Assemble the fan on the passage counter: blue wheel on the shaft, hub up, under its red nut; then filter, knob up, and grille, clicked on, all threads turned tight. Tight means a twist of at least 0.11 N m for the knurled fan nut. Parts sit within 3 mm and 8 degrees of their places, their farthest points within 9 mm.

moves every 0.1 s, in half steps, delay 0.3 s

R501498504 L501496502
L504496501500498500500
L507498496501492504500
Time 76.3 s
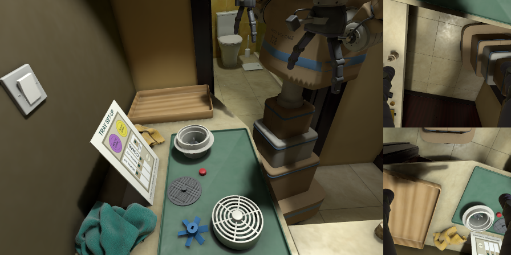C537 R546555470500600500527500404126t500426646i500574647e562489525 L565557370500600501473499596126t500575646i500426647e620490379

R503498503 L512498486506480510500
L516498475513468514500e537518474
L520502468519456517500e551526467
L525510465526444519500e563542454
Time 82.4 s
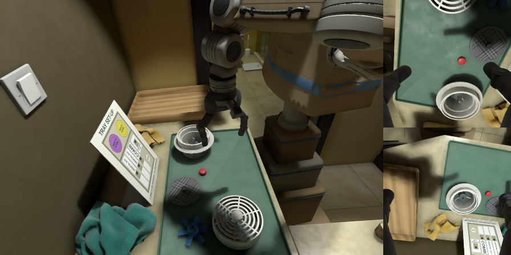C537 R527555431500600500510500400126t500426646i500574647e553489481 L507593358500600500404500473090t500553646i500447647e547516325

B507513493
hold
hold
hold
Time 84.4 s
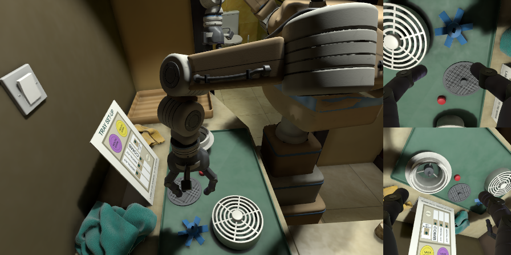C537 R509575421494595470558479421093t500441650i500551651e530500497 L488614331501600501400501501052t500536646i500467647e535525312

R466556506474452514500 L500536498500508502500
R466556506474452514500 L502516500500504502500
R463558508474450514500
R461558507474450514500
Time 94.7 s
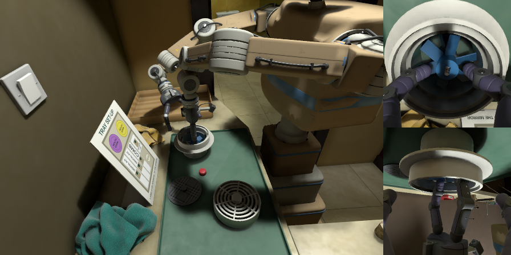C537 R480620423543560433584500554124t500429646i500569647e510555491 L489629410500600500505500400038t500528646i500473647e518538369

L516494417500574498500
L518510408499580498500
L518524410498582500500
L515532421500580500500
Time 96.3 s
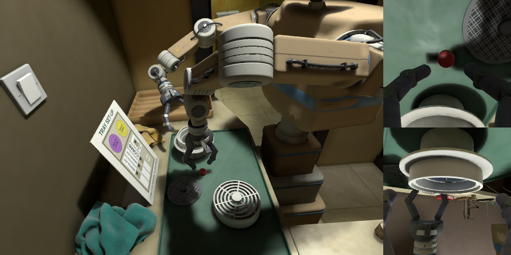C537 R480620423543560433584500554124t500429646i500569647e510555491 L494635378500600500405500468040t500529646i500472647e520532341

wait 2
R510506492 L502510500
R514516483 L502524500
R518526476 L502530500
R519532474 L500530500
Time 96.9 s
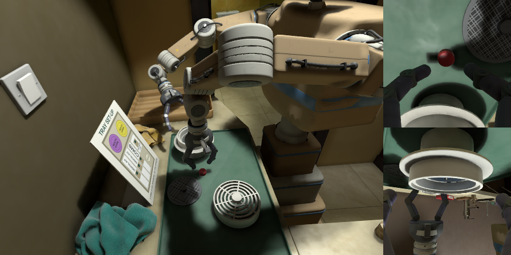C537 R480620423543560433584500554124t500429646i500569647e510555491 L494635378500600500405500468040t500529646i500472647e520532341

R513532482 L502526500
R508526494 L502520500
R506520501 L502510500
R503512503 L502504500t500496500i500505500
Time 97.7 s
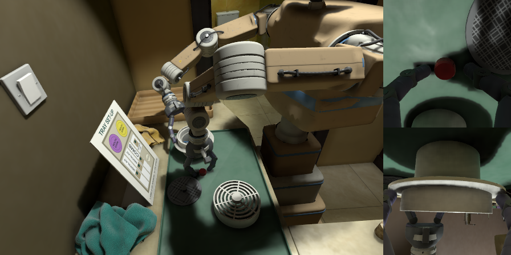C537 R483631417543560433584500554124t500429646i500570647e512564485 L494645378500600500405500468036t500527646i500474647e518540342

Lt500496500i500505500
L502496500500498500500t500496500i500505500
Lt500498500i500504499
Lt500493497i500513495
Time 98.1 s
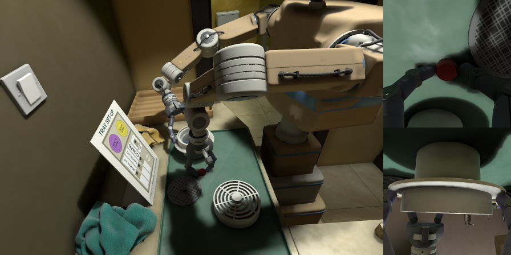C537 R483631417543560433584500554124t500429646i500570647e512564485 L494645378500600500407500462025t500522646i500480647e518540342

Rt500501500 L502494500500496500500t500487495i500522491
L502480500500478500500t500485494i500523490
L504460501500456500500t500484494i500523490
L503444503500438500500
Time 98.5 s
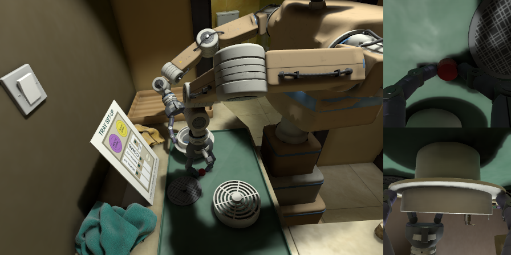C537 R483631417543560433584500554124t500429646i500570647e512564485 L494645378500600500408500461021t500520646i500482646e518540342

L501434502500428500500
L501432502500422500500
L503432503498420500500
L502438507498422500500
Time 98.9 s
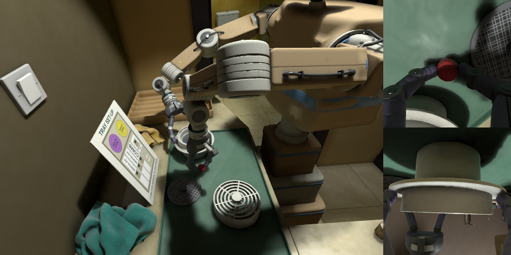C537 R483631417543560433584500554124t500430646i500570647e512564485 L494637378500600500423500436020t500519645i500483646e519537339

L500448516500422500500e503476513
L497462530500422500500e499478529
L493472544500422500500e495484544
L493484556500420500500e493492554
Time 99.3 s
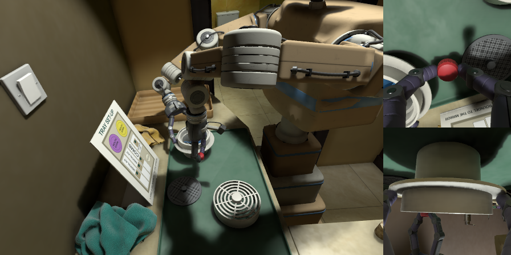C537 R483631417543560433584500554124t500430646i500570647e512564485 L494622379499600500479500402020t500519645i500483646e521530338

L491494562500422500500e491504562
L490498566500422500500e494504566
L490498566502422500500e496506567
L490498566501420502500e498510567
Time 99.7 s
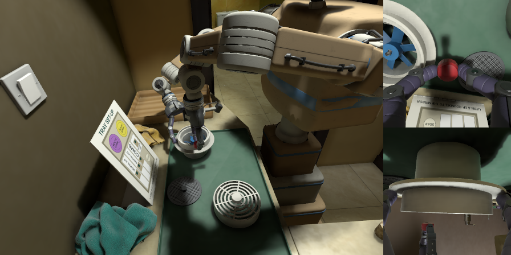C537 R483631417543560433584500554124t500430646i500570647e512564485 L492617389500600499537500407020t500519645i500483646e520528349

L491502562500420502500e500516566
L494512552500420500500e500524558
L495522536502424500500
Rt500500501 L497530520501436502500
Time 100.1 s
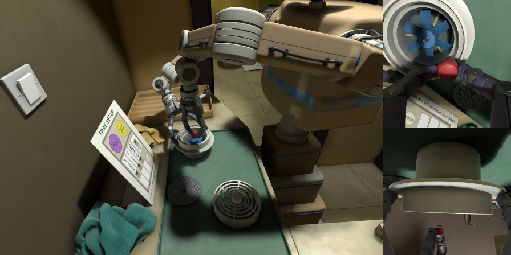C537 R483631417543560432584500554124t500430646i500570647e512564485 L490618401500600500578500437020t500519645i500483646e519529360

L500528508500454502500
L502516500500474502500
hold
hold
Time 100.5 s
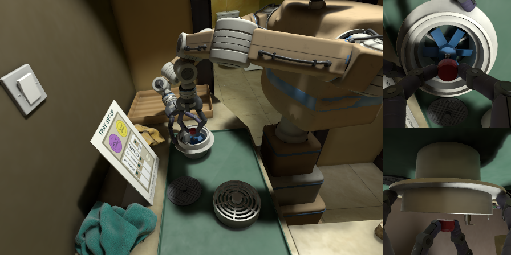C537 R483631417543560432584500554124t500429646i500570647e512564485 L488622410500600500599500488020t500519645i500483646e519535369

Rt500500499
L502500500
L504504501
L506510501
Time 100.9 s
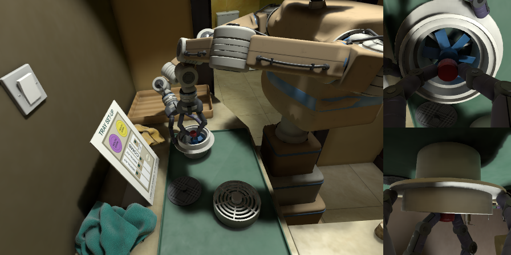C537 R483631417543560432584500554124t500430647i500570647e512564485 L488625410500600499600500499020t500519645i500483646e519537369

L506512501
L504512501
L502510499
L502508499500508500500
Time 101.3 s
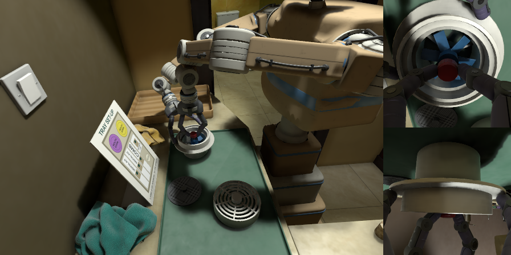C537 R483631417543560432584500554124t500429646i500570647e512564485 L488627411500600500600500499020t500519645i500483646e518539369

Ri500499501 L504504499500548500500
L504500499500592500500e504482507
L505500497500612500500
Ri500499500 L505500497500616500500
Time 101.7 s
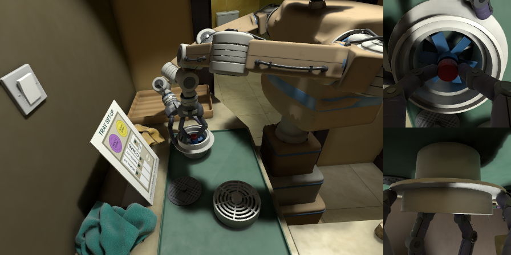C537 R483631417543560433584500554124t500429646i500570647e512564485 L488629411500600500599500484020t500519645i500483646e518539370

Rt500500501 L505498495500616498500
R504500501i500499500 L505498495499618498500
L503500495498616500500e504492509
L503500495500618500500e500500500
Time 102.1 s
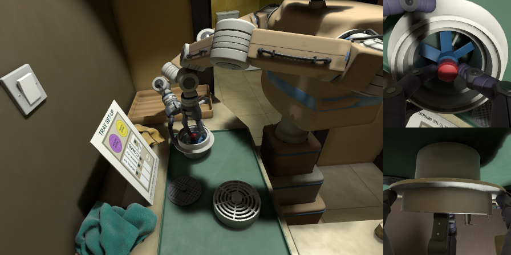C537 R483631418543560433584500554124t500429646i500570647e512564485 L489629411499600500561500421020t500519645i500483646e519535370

L501498494500616500500e499504498
L501500494500616500500e498506500
L501500494498618500500e500504502
L499498494498616501500e499508504
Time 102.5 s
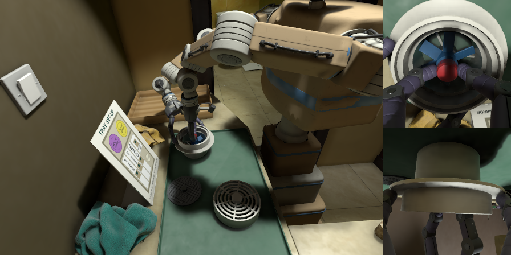C537 R483631417543560432584500554124t500429647i500570647e512564485 L489629410500600500468500405020t500519645i500482646e520533371

L499498496500620502500
Rt500501500 L499500496500620500500e499506504
Rt500501499 L499500498498618500500e499508504
Ri500501499 L499500498500618500500e499508504
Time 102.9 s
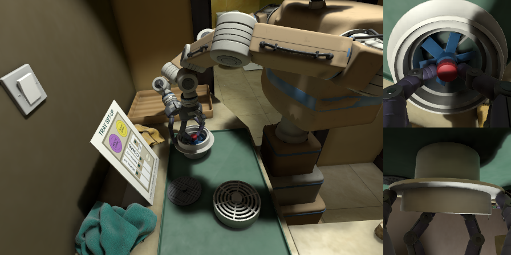C537 R483631417543560432584500554124t500429646i500569647e512564485 L488629410500600500407500464020t500519645i500482646e520533370

L498498500500616500500e499508504
L500498500500618502500e500506508
Rt500502501 L500500502500618502500e501504506
Ri500502500 L501498502500618500500e501504506
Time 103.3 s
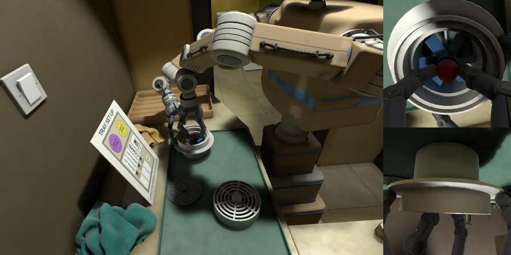C537 R483631417543560432584500554124t500428645i500569647e512564485 L488629409501600500413500549020t500519645i500482646e520533371

L501498502500616500500e501504506
L501500502500616500500e499508504
Rt500502501 L503498503500620500500e499508504
L503498503500618500500e501504506
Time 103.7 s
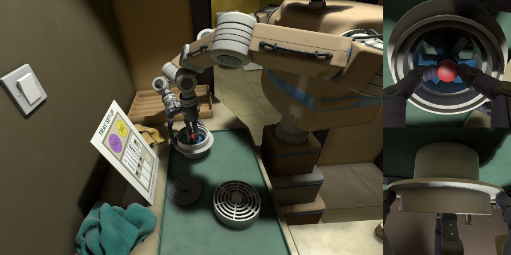C537 R483631417543560432584500554124t500429645i500569647e512564485 L488629410500600500471500596020t500519645i500482646e520533372

Rt500502501i500502500 L505500503500618500500
L506498501500610500500e504490507
L506498501500568500500
hold
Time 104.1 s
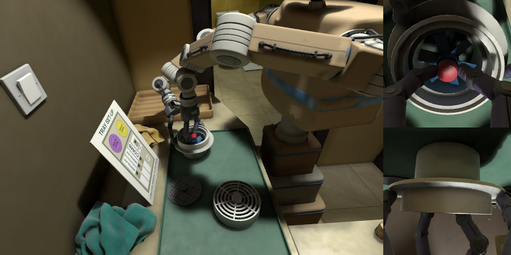C537 R483631418543560432584500554124t500430646i500570647e512564485 L488629410500600499556501583020t500519645i500482646e520534372

hold
Ri500500499
L502498499500502498500t500488496i500518494
Ri500499500 L502498499500506500500t500496499i500506499
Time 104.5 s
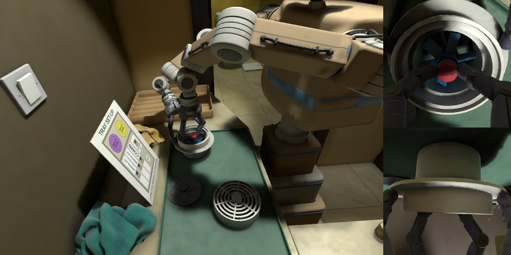C537 R483631418543560432584500554124t500430646i500571647e512564485 L488629411499600499584501554020t500519645i500482646e521531373

Rt500499500 L502498499500508500500t500501500i500499500
L502498499500502500500t500503500i500497500
L502498499500484500500t500505500i500495500
L502498499500442500500t500506500i500494500
L500498498502404500500t500503500
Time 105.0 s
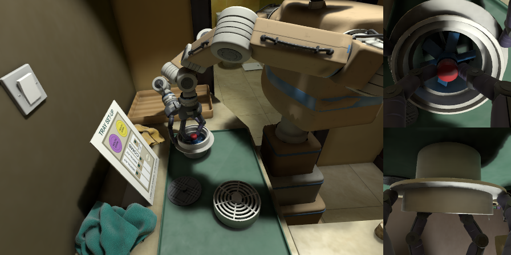C537 R483631418543560432584500554124t500430646i500571646e512564485 L488629411500600500586500551022t500520646i500481647e521531373

L501496496501386502500
Ri500499501 L501496496500382500500i500499500
L503498497500380500500
Rt500499499 L504498499500380500500
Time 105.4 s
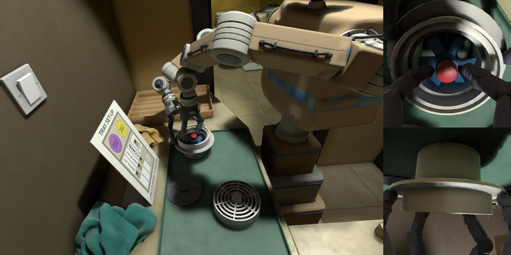C537 R483631418543560432584500554124t500430646i500570646e512564485 L488629411500600500551500586034t500526646i500475647e519535371

L504498499500382500500e498518501
L503498497500380500500e500508502
Rt500499500 L502498499500382502500e500504502
Ri500499500 L504498499500380500500e500504502
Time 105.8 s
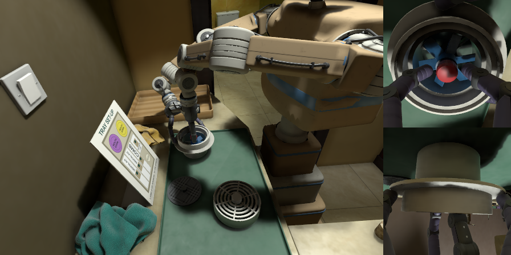C537 R483631418543560432584500554124t500430646i500570647e512564485 L488629410500600500476500597035t500526646i500474647e518539369

L504498499500382500500e502502509
L502498499500380500500e502502509
L502498499500380500500e500502502
L504498499500380500500e500502502
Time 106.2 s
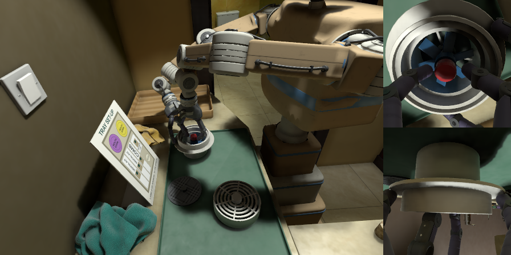C537 R483631418543560433584500554124t500429646i500570647e512564485 L488629410500600500409500541035t500526646i500474647e518540369

L504496499500380500500e500504502
L502496499500382500500e500502502
L502498499500382500500e500500502
L504498501500382502500e500500502
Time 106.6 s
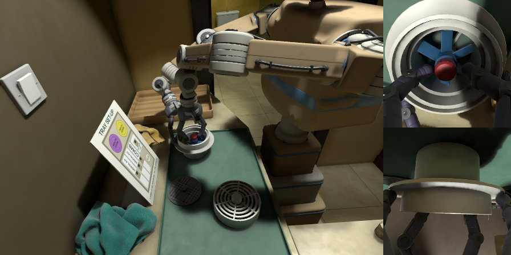C537 R483631417543560433584500554124t500429646i500570647e512564485 L488629410500600500411500454035t500526646i500474647e518540369

L504498499500380502500e500504502
Rt500501500i500500499 L504498499500380500500t500496500i500505500e498504500
L502498499502382500500e500500500
L502498500502386500500t500496500i500505500
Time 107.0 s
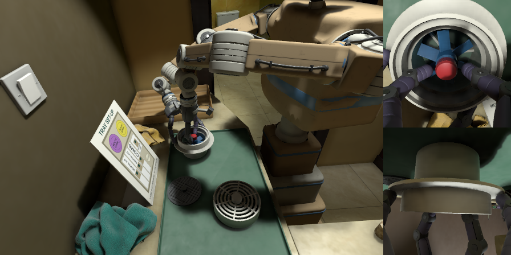C537 R483631417543560433584500554124t500429646i500570647e512564485 L488629410500600500479500402035t500526646i500474647e518540369

Rt500501501 L502496499500428500500t500496500i500505500e500502502
Ri500500501 Lt500496500i500505500
Ri500500501 Lt500500501i500501500
L504498501500500500500t500495498i500510496
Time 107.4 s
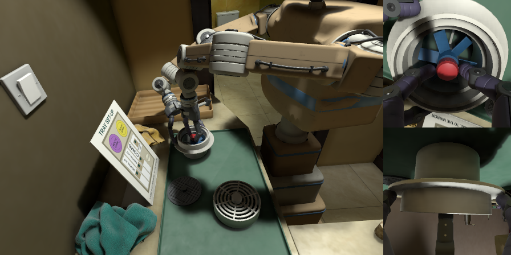C537 R483631417543560432584500554124t500429646i500570646e512564485 L488629410500600500567500426026t500522646i500479647e518540369

Lt500488495i500519492
Lt500483493i500524489
Lt500485494
Lt500484494i500524490
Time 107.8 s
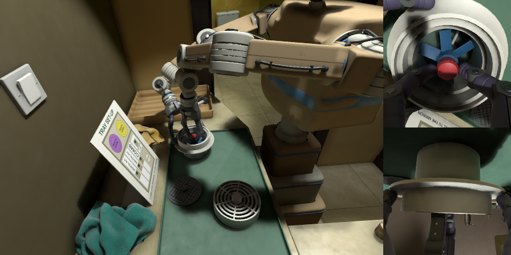C537 R483631417543560432584500554124t500430646i500570646e512564485 L488629410500600500570500429022t500520646i500481647e518540369

Rt500499500
L505496497
Ri500499501
Rt500499499 L502496499
hold
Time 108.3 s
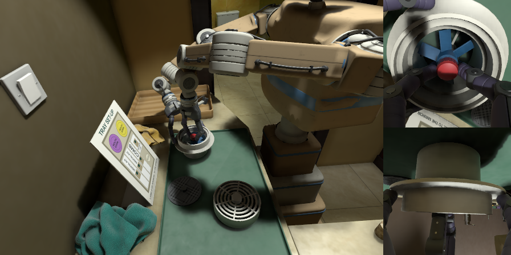C537 R483631417543560432584500554124t500430647i500571646e512564485 L488629410500600500570500429020t500519646i500482646e518540369

hold
Ri500499500
hold
L504496499500526500500
Ri500499500 L504496499500574500500
L503496497500608500500
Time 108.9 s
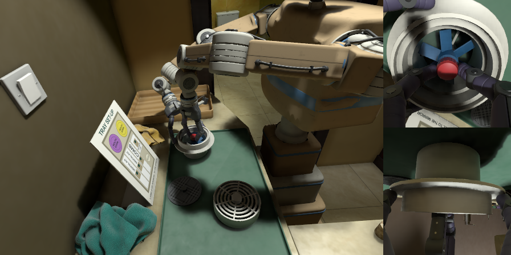C537 R483631417543560433584500554125t500429646i500570647e512564485 L488629410500600500570500429020t500519646i500482646e518540369

L503496497500618500500t500486494i500521491
Ri500499500 L503496497500620500500t500485494i500524490e507474512
L503496497500618500500
L503496497500618500500e504490509
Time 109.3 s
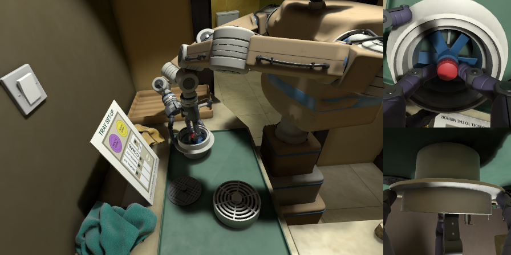C537 R483631417543560433584500554124t500429646i500570647e512564485 L488629410500600500519500402020t500519646i500482646e519536369

L503496497498620500500e501500504
L502496499500622500500e501500504
L502496499500616500500e500504502
L502496499500618502500e500504502
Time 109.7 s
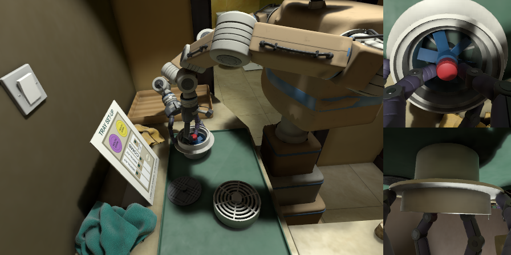C537 R483631417543560432584500554124t500428646i500569647e512564485 L488629410500600500445500416020t500519645i500482646e520533371

Rt500501501i500501500 L500496498500618502500e500504502
L500496498500620500500e500504502
Rt500502501 L500496498500620500500e499506504
Ri500502500 L500496500500618500500e499506504
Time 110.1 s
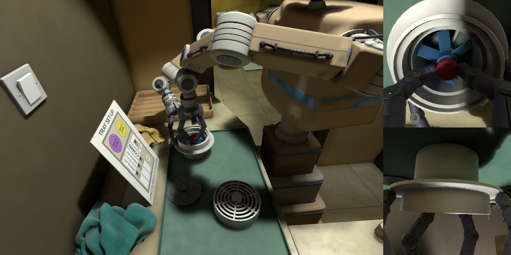C537 R483631417543560432584500554124t500428645i500569647e512564485 L488629409500600500400500491020t500519645i500482646e520533371

L502496500500620500500e500504502
L502496500500618502500e501500504
Rt500503500 L502496500500620502500e501500504
Ri500502499 L502496500500618500500e500504502
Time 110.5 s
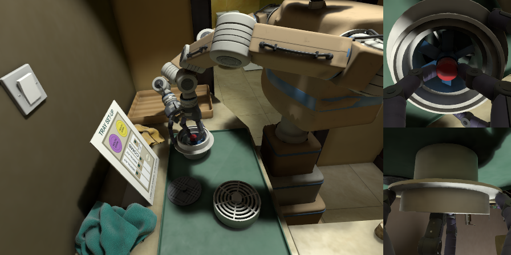C537 R483631417543560432584500554124t500428646i500569647e512564485 L488629409500600500431500572020t500519645i500482646e520533371

L501496502500620500500e499508504
Rt500502501 L501496502500622500500
L502496500500622500500
L502496500500594500500t500492498i500512496
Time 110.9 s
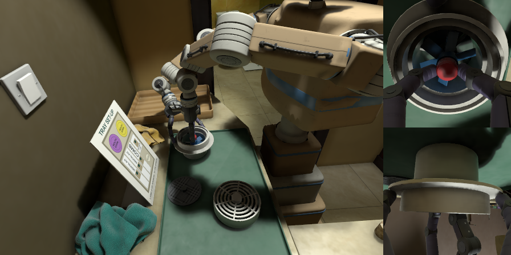C537 R483631417543560432584500554124t500429646i500569647e512564485 L488629409500600500512500599020t500519645i500482646e520533371

Rt500502501 L502496500500554500500t500499500i500500501
Lt500502500i500498500
L502498500500498500500t500504499i500496499
L502498499500464500500t500505499i500494499
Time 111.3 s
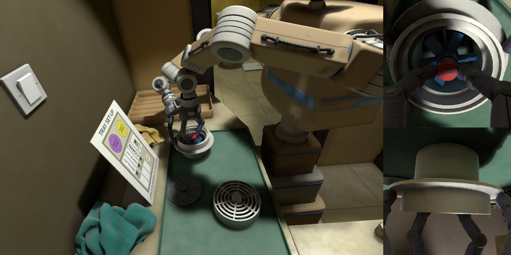C537 R483631418543560432584500554124t500429646i500570647e512564485 L488629410500600500584501554021t500520646i500482647e521530373

L504498499500420500500t500505500
L505498497500392500500t500502500
L505498497500382500500
L504498499500380500500
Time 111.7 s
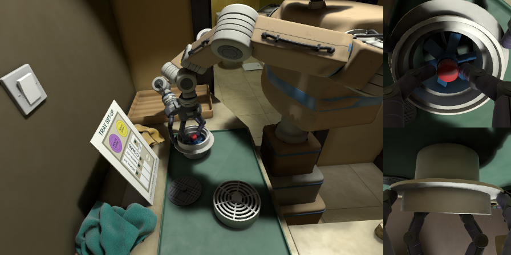C537 R483631418543560432584500554124t500430646i500570646e512564485 L488629410500600500580501559029t500524645i500478646e521531373

L504498499500382500500
Rt500501500 L502498499500382502500
Rt500500501 L502498499500382502500
Rt500499500 L504498499500380500500e497514497
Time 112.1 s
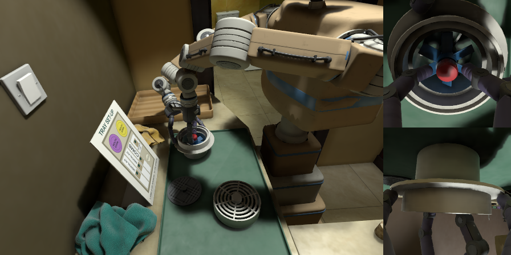C537 R483631417543560432584500554124t500430646i500571646e512564485 L488629410500600500508500600035t500526645i500474646e519536370

Ri500500501 L504498499500382500500e500500502
L502498499500382502500e501496504
Ri500499500 L502496499500382500500
Ri500499500 L502498499500380500500e499508504
